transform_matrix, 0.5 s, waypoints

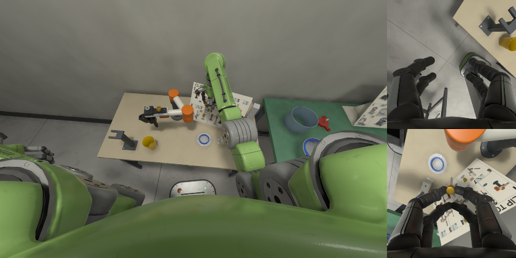R 569 -136 1049, -1 0 -100, 93 37 -1, 10, tips 19 -14 146, 18 12 146, -18 5 146, -18 -6 146. L 267 616 1119, 0 0 -100, 44 -90 0, 65, tips 18 40 146, 18 -40 146, -18 -40 146, -18 40 146. Base. Camera 96 -4 1655, 45 -4 -89, -9 -100 0
right matrix: -0.374 0.927 -0.008 0.569 0.927 0.374 -0.001 -0.136 0.002 -0.008 -1.000 1.049; gripper: 0.010; thumb: 0.019 -0.014 0.146; index: 0.018 0.012 0.146; middle: -0.018 0.005 0.146; ring: -0.018 -0.006 0.146
left matrix: 0.896 0.443 0.004 0.267 0.443 -0.896 0.003 0.616 0.005 -0.001 -1.000 1.119; gripper: 0.065; thumb: 0.018 0.040 0.146; index: 0.018 -0.040 0.146; middle: -0.018 -0.040 0.146; ring: -0.018 0.040 0.146
base: 0.000 0.000 0.000

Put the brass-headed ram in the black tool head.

right matrix: -0.758 0.652 -0.005 0.626 0.652 0.758 0.003 0.001 0.006 -0.001 -1.000 1.152; gripper: 0.000; thumb: 0.019 -0.003 0.142; index: 0.018 -0.004 0.139; middle: -0.018 -0.010 0.138; ring: -0.018 0.009 0.138
left matrix: 0.896 0.443 0.004 0.267 0.443 -0.896 0.002 0.616 0.004 0.000 -1.000 1.119; thumb: 0.018 0.041 0.146; index: 0.018 -0.041 0.146; middle: -0.018 -0.041 0.146; ring: -0.018 0.041 0.147
